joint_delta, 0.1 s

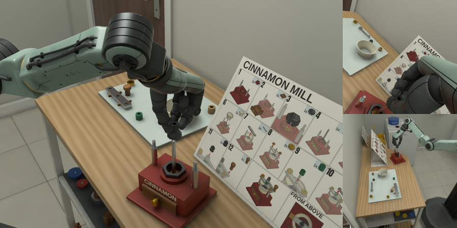R joints 67 60 56 37 -100 -60, 479 -604 217, 1 1 -100, 100 10 1, 8, tips 20 41 148, 30 67 150, 8 69 150, -13 51 68. Torso joints 588. Base. Camera 47 -1087 668, 55 63 -55, 75 -66 0

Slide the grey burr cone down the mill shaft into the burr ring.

R504477536503515556492t502514496i499493498m500493497r500500500 B500500500
